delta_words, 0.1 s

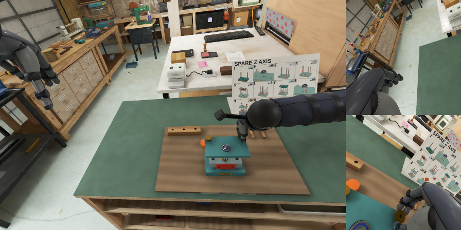R 193 473 403, 0 100 0, 23 0 97, 20, tips 16 29 124, 24 64 125, 6 62 125, -10 43 56, -22 42 51. L -288 149 300, 0 100 0, 44 0 -90, 96, tips 15 12 123, 21 -106 124, 4 -106 125, -13 -107 122, -28 -104 102. Base. Camera 646, -9 64 76, 99 13 0

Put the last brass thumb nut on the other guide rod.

R up 1 away 1 ccw 19 open 6t499496500i500503500m500503500r500500500l500500500 L right 0 B500500500
